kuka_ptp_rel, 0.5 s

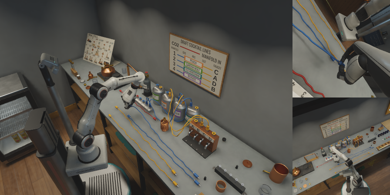R joints -38 30 78 -32 126 130, 442 355 897, -5 28 -96, -80 -59 -14, 2, tips 22 51 154, 26 84 157, 9 64 89, -15 61 79, -32 60 72. Torso joints 390. Base. Camera 358 -1015 2029, 13 78 -61, 98 -21 -6

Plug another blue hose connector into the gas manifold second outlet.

PTP_REL {A1 -14.45, A2 5.66, A3 -12.58, A4 -12.07, A5 0.18, A6 11.19}
GRIP(0.0)
SET_thumb({thumb_x 0.3, thumb_y 2.2, thumb_z -1.8})
SET_index({index_x 0.1, index_y -2.8, index_z -2.0})
